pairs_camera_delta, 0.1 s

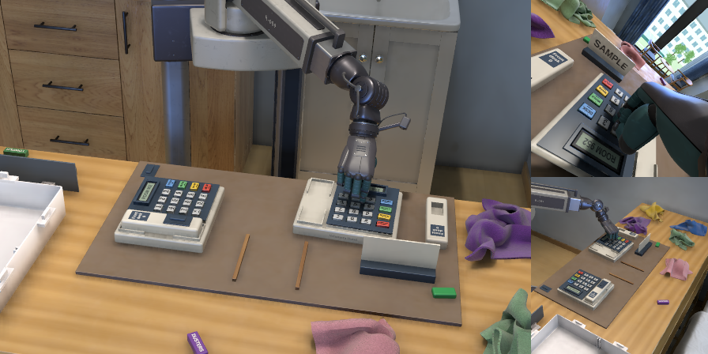R 211 47 1718, -3 84 54, -22 52 -82, 0, tips 22 45 80, 18 50 119, 6 36 87, -9 32 78, -19 32 71. Base. Camera 1025, 3 -84 -54

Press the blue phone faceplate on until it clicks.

position x=-1 y=+6 z=+4 thumb thumb_x=+0 thumb_y=+0 thumb_z=+0 middle middle_x=+0 middle_y=+0 middle_z=+0 ring ring_x=+0 ring_y=+0 ring_z=+0 little little_x=+0 little_y=+0 little_z=+0 | base forward=+0 left=+0 turn_left=+0.0
